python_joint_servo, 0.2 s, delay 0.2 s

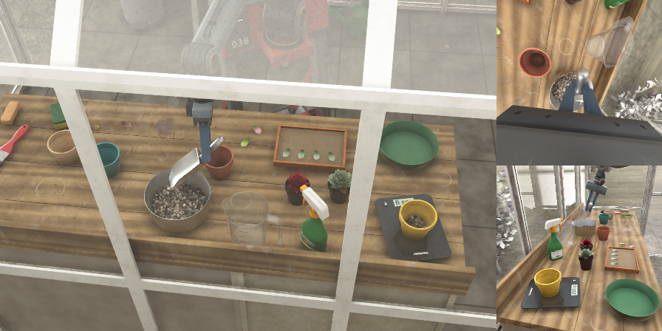R joints 44 26 75 8 59 65, 614 -486 208, 33 -15 -93, 87 -34 36, 17. Torso joints 567. Camera 1729 -769 1522, -60 22 -77, 38 92 -4
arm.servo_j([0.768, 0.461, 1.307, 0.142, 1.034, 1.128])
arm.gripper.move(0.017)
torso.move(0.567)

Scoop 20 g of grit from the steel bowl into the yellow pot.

arm.servo_j([0.942, 0.569, 1.152, 0.497, 1.200, 1.183])
arm.gripper.move(0.000)
